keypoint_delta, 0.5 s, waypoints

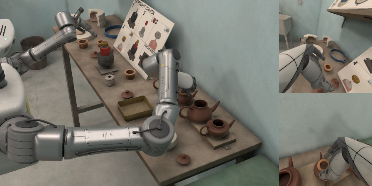R 174 834 1249, 12 86 49, 97 1 -25, 30, tips 13 16 134, 16 76 136, 7 48 67, -11 46 61. L -269 769 1734, 67 67 31, 43 -1 -90, 55, tips 11 -2 134, 16 -99 136, 6 -47 80, -11 -43 71. Base. Camera 1766, -1 56 83, 100 3 0

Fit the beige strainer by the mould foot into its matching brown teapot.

R503463448490499501508500497t499496500i500512500m500498512r500497510 L464536506482500571443502532t500500500i500500500m500500500r500500500 B500500500
